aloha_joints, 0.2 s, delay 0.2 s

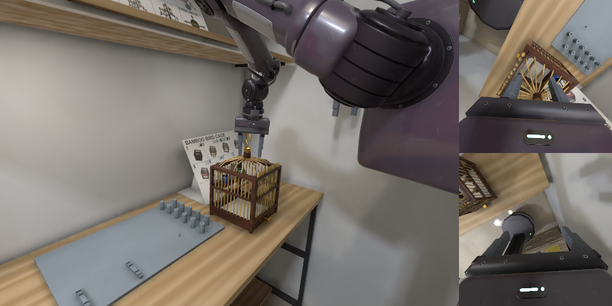R joints -17 139 24 111 -68 41 137, 440 -314 413, 0 0 -100, 0 -100 0, 110. L joints 123 22 -127 102 -58 21 -50, 498 97 280, 7 -3 -100, 61 79 2, 56. Torso joints 830. Base. Camera -111 544 487, 83 -50 -27, -51 -86 4
[2.149, 0.387, -2.221, 1.785, -1.013, 0.373, -0.874, 0.51, -0.299, 2.418, 0.413, 1.941, -1.193, 0.723, 2.399, 1.00, 0.830, 0.000, 0.000, 0.000]

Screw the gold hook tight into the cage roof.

[2.257, 0.617, -2.179, 2.246, -1.010, 0.081, -0.674, 0.51, -0.303, 2.420, 0.414, 1.938, -1.192, 0.723, 2.398, 1.00, 0.830, 0.000, 0.000, 0.000]
